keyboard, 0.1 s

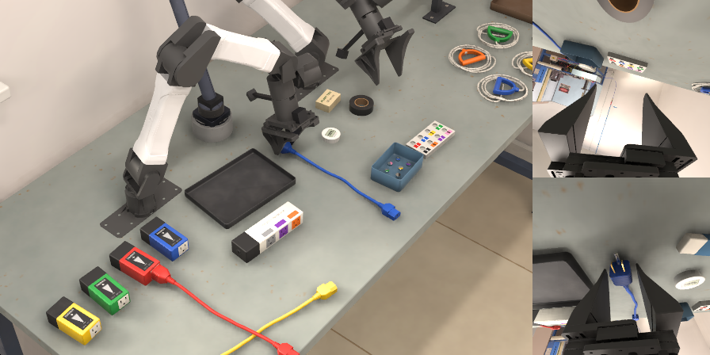R 18 1373 1571, 20 95 -22, 67 2 74, 46. L 275 1275 1712, 45 57 -69, 77 13 62, 75. Camera 1387, -1 68 73, 100 2 0

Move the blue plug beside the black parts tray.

R> a4 r3 s2 k1 j1
